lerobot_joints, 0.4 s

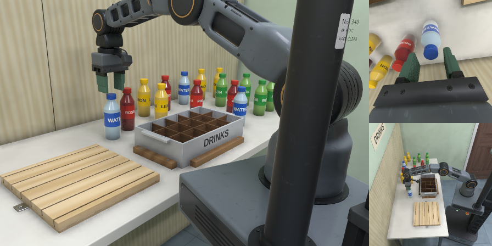R joints -18 56 49 0 74 -4, 644 192 167, 0 0 -100, -37 93 0, 48. Torso joints 503. Base. Camera -290 445 388, 83 -45 -33, -47 -88 4
{"j1.pos": -18.1, "j2.pos": 56.3, "j3.pos": 49.4, "j4.pos": 0.1, "j5.pos": 74.1, "j6.pos": -3.6, "grip.pos": 51, "t1.pos": 503.1, "forward.pos": 0.0, "left.pos": 0.0, "turn_left.pos": 0.0}

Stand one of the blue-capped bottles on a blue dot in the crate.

{"j1.pos": -18.2, "j2.pos": 58.6, "j3.pos": 50.4, "j4.pos": 0.1, "j5.pos": 70.8, "j6.pos": -3.6, "grip.pos": 45, "t1.pos": 503.1, "forward.pos": 0.0, "left.pos": 0.0, "turn_left.pos": 0.0}
